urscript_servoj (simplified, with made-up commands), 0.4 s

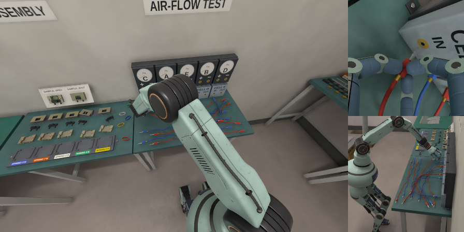R joints -32 48 85 89 -28 -5, 627 298 47, 69 -5 -73, 30 -89 34, 10, tips 0 -14 132, 9 4 132, -12 9 133. Torso joints 254. Base. Head -10 54. Camera 46 197 693, 58 -10 -81, -17 -98 0
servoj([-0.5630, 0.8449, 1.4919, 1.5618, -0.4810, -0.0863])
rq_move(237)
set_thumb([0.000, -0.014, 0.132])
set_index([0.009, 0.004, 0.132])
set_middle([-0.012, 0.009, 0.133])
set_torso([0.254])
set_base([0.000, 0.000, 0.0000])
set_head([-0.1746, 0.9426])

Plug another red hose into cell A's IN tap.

servoj([-0.5668, 0.8793, 1.4212, 1.6404, -0.5238, -0.1267])
rq_move(255)
set_thumb([0.000, -0.008, 0.129])
set_index([0.008, 0.004, 0.132])
set_middle([-0.004, 0.000, 0.125])
set_base([0.000, 0.000, -0.0002])
set_head([-0.1769, 0.9402])
